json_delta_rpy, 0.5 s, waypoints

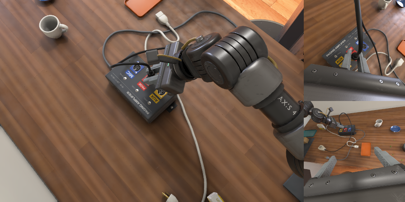R 408 -7 318, 34 72 -61, 90 -43 -1, 110. L 501 432 103, 64 -9 -76, -14 -99 0, 18. Camera 422 691 737, 10 -29 -95, -99 -9 -8

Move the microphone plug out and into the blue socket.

{"right": {"position": {"x": 1.0, "y": -0.5, "z": -0.4}, "rotation": {"roll": 0.1, "pitch": 0.1, "yaw": 0.0}}, "left": {"position": {"x": 49.7, "y": -44.0, "z": -10.5}, "rotation": {"roll": 0.3, "pitch": 0.0, "yaw": 0.1}, "grip": 0.00}}
